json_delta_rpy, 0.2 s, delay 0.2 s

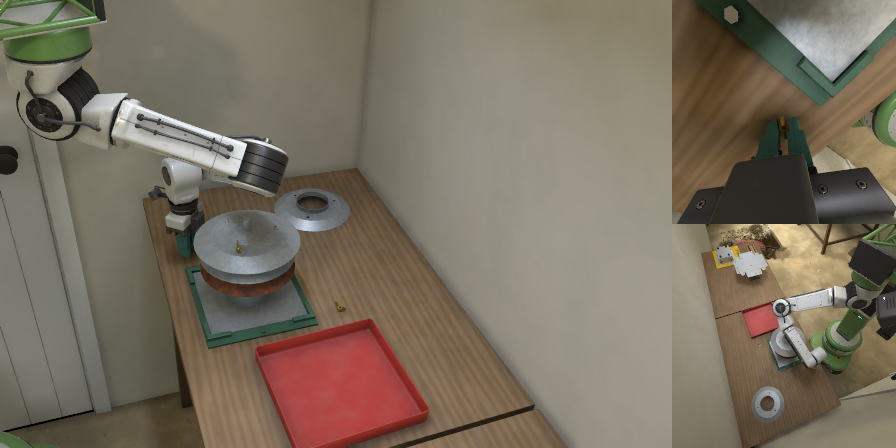R 581 60 17, 0 0 -100, -85 -53 0, 13. Base. Camera 5 -1142 1044, 54 61 -58, 78 -63 6

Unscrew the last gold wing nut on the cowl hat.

{"arm": {"position": {"x": 0.1, "y": 0.0, "z": 10.5}, "grip": 0.19}}
